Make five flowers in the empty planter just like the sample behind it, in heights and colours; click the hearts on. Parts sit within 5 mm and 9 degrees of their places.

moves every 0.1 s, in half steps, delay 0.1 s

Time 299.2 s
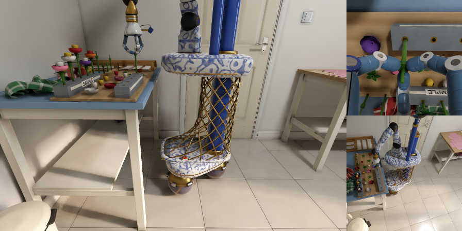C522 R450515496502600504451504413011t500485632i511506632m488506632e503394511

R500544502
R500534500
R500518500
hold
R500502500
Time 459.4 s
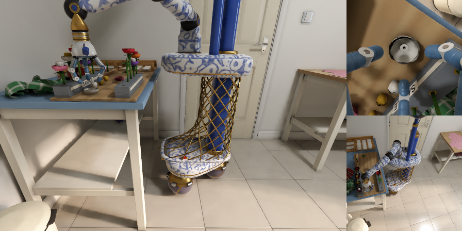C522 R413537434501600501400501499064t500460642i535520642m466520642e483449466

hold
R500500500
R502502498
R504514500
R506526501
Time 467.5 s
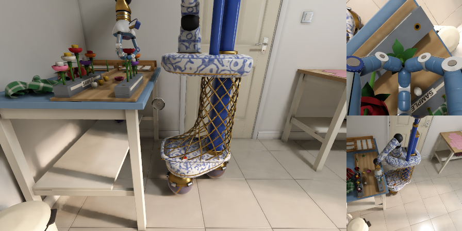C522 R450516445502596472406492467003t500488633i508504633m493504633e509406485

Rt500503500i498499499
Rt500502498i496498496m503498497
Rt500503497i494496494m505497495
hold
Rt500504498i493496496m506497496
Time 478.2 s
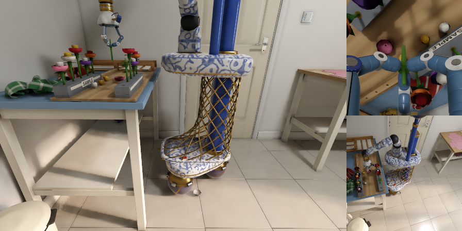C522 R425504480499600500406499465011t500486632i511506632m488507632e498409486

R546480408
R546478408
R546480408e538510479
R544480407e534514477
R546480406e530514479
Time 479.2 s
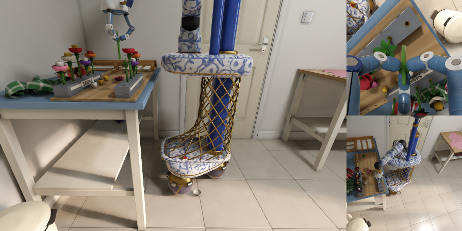C522 R449500431499600500406499465011t500486632i511506632m488507632e516416473

R507592485
R500580498
R498556502
R500528502
R500508502i494496496m506496496
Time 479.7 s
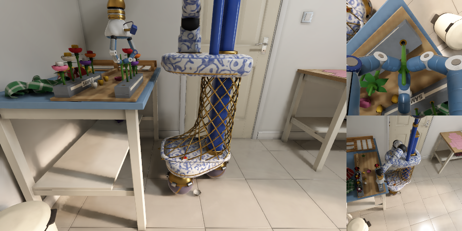C522 R451520427499600500406499465011t500486632i511506632m488507632e515425466

hold
hold
R500506502498500498500
R498514504
R498518502
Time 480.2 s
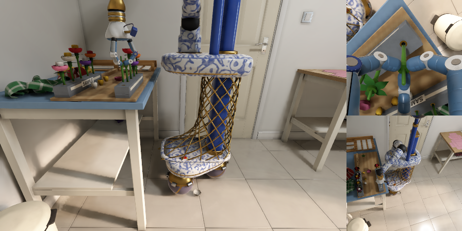C522 R450521427500600499406499465011t500486632i511506632m488507632e515425466

R500522500
R500534500e497520488
R500544502e497526486
R500534500
R500516500
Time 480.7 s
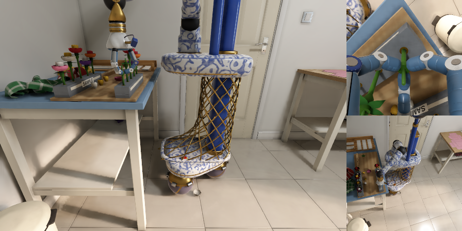C522 R450530427500600499406500465011t500486632i511506632m488507632e513429464

R500506500
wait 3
Rt500502499i497498498m503498498
Rt500500499i499500500m501500500
Rt500499500i501500500m499500500
Rt500498500i501501500m499501500
Rt500498500i502501500m498501500
Rt500497500i502502500m497502500
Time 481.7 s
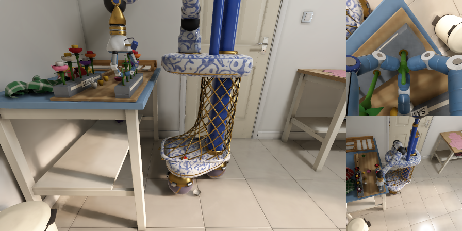C522 R450531427500600498406499465014t500484632i513506632m487507632e513430463

Rt500495500i505504500m495503500
Rt500496500
hold
hold
R500490502
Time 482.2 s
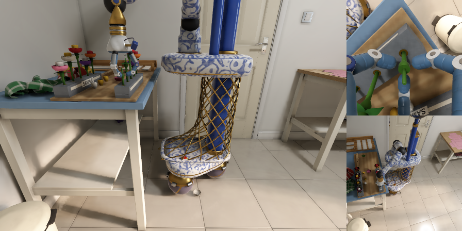C522 R450531427500600498406500465025t500479632i518510632m482510632e513430463

R500470502
R499444506
R497420514
R494406526e512452529
R491404539e511450535
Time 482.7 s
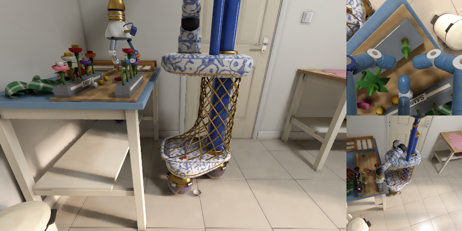C522 R450517429500600498406499465026t500479632i518510632m482510632e514424467

R485408555e507448541
R482420569e502452544
R479444582e498456544
R476474596e493464540
R473498604
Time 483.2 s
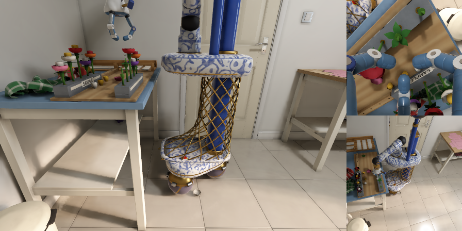C522 R445498447500600498406499465026t500479632i518510632m482510632e516410479

R473516606
R473526604
R473530602e474492518
R473530604
R475528602504502500500
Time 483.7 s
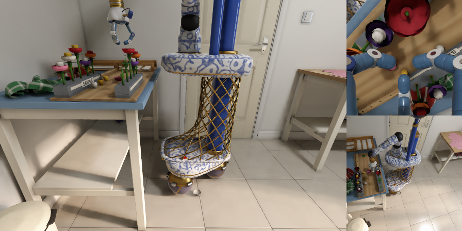C522 R439502473500600498406500465026t500479632i518510632m482510632e511404487

R475528602
R475530602502500500500
R473530602e454504518
R473528604e452508516
R475528600e448508520
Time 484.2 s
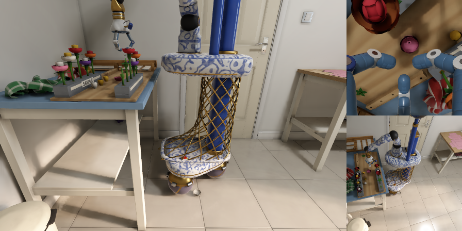C522 R432511501501600499406500465026t500479632i518510632m482510632e499403493

R475528602e446510525
R475528602e443514527
R475530602
R473528600502500502500
R473528602
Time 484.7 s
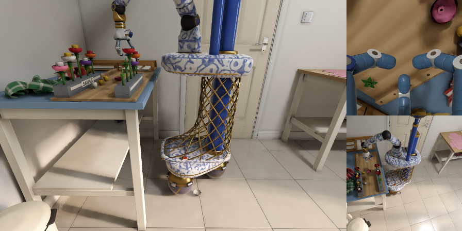C522 R424519531501600499406500465026t500479632i518510632m482510632e483407501

R475528604
R475530602e440532543
R475530602
R475530602
R475536598
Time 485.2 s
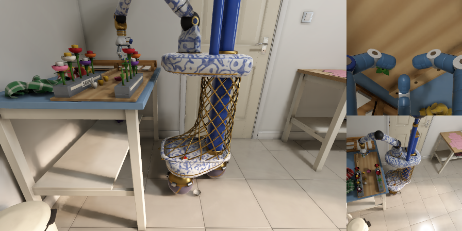C522 R417528560501600499406500465026t500479632i518510632m482510632e466415514

R476544592502500502500
R479548576e456550546
R487546553e467542531
R493532530e482526521
Re495508508
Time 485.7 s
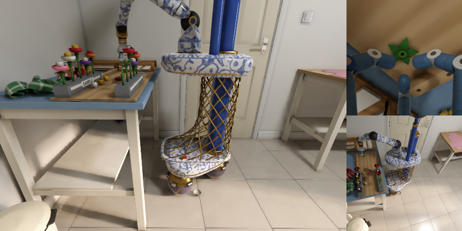C522 R412540580501600499406500465026t500479632i518510632m482510632e453427529

R500502500
hold
hold
R498524500
R496546498
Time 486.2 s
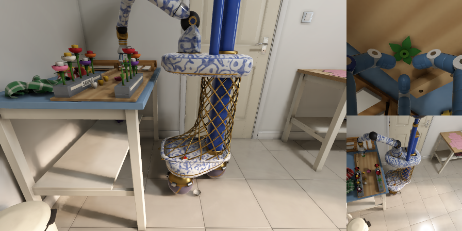C522 R412541580500600500406500465026t500479632i518510632m482510632e453428530

R498544500
R500528498
R500516500
R500510500
hold
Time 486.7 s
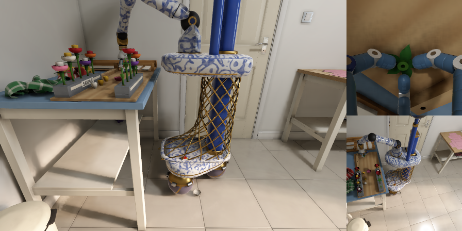C522 R412550580500600500406500465026t500479632i518510632m482510632e450434532

hold
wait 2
Rt500505500i496498500m504498500
hold
Rt500505500i496498500
Rt500504500i496498500m504498500
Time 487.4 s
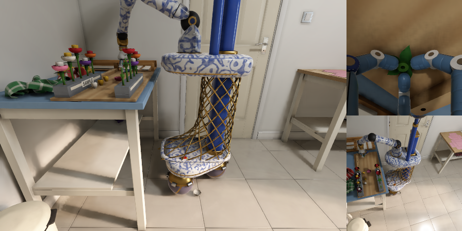C522 R412550580500600500406500465020t500482632i516509632m484509632e450434532

Rt500503500i496498500m504498500
Rt500503500i496498500m504498500
Rt500504500i496497500m504498500
Rt500499500i496497500m499500500
Ri498499500m499500500
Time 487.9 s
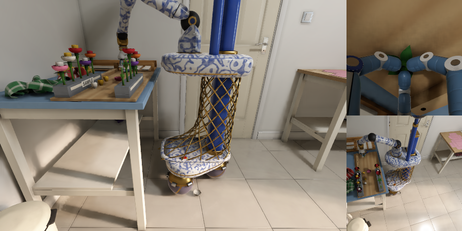C522 R412550580500600500406500465010t500487633i510506633m488507633e450434532

R500502500t500502498i498499498m503498498
Rt500504498i496498497m506497497
hold
R500490498
R502472496i496498497
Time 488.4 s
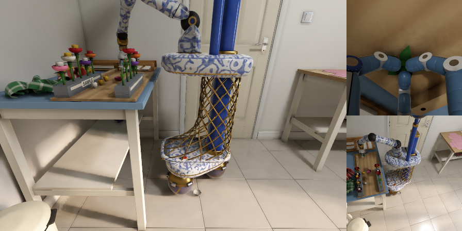C522 R412550580500600500406500465010t500486633i509505632m488508633e450434532

R506450480m505496496
R510430459
R515426437e543446442
R519436419
R522448410500500498500
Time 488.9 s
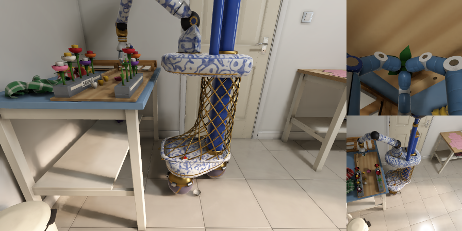C522 R414536572499600500406499465010t500486633i509505632m488507633e457423524

R522458404
R523464400
R525468400e557470443
R525468398e559474445
R525468400e560476453
